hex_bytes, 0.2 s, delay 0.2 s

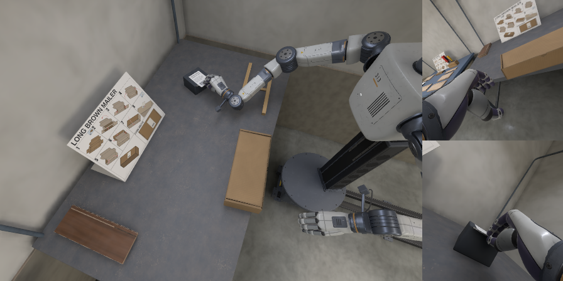R -33 901 900, -57 53 63, -35 -85 39, 0, tips 15 40 124, 21 53 125, 4 54 126, -13 52 123, -27 51 109. L 364 850 161, -26 95 17, 97 26 3, 59, tips 16 -9 124, 21 -84 126, 4 -83 125, -13 -84 122, -27 -86 109. Base. Camera 982, 0 86 50, 100 0 0

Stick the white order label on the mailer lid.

8028D8698800800800FFF80080080080080080080080080080080080080080080080080080080080080061E800800800800800800800800800800800800800800800800800800
